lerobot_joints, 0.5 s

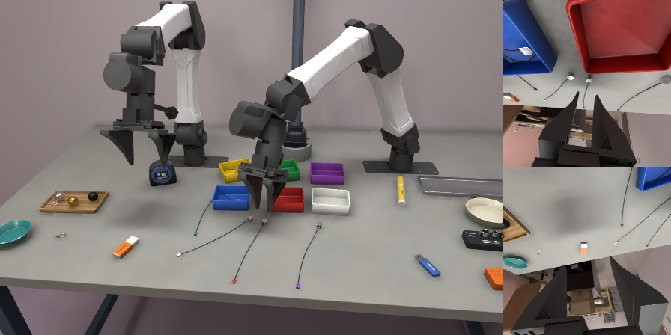R joints -5 -14 110 58 90 -1, 331 -323 953, 43 -3 -90, 6 100 -1, 75. L joints 56 27 90 38 109 34, 338 -63 849, 49 -16 -86, 31 95 0, 28. Camera 1033 8 1361, -85 -12 -51, -12 99 -3
{"right_j1.pos": -4.7, "right_j2.pos": -13.8, "right_j3.pos": 110.4, "right_j4.pos": 58.1, "right_j5.pos": 89.9, "right_j6.pos": -1.4, "right_grip.pos": 100, "left_j1.pos": 56.4, "left_j2.pos": 26.9, "left_j3.pos": 89.7, "left_j4.pos": 38.1, "left_j5.pos": 108.5, "left_j6.pos": 34.0, "left_grip.pos": 37}

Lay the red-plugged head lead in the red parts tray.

{"right_j1.pos": -4.7, "right_j2.pos": -13.8, "right_j3.pos": 110.4, "right_j4.pos": 58.1, "right_j5.pos": 89.9, "right_j6.pos": -1.4, "right_grip.pos": 100, "left_j1.pos": 56.4, "left_j2.pos": 27.3, "left_j3.pos": 93.4, "left_j4.pos": 33.0, "left_j5.pos": 108.6, "left_j6.pos": 34.3, "left_grip.pos": 37}
